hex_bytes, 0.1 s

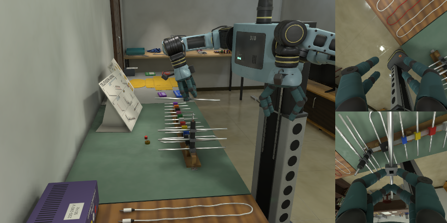R 94 321 1120, 33 94 -7, 22 0 98, 17, tips 18 -16 130, 19 18 130, -19 5 127, -19 -5 127. L 323 266 747, 2 100 0, -82 2 57, 50, tips 19 33 131, 19 -33 131, -19 -33 131, -19 33 131. Base. Camera 579, 0 33 94, 100 1 0

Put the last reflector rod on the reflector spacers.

7B76EE7FC7BB7FE74AFAB8008008008008008008008008008008008008027FC8018008008008DE800800800800800800800800800800800800800800800
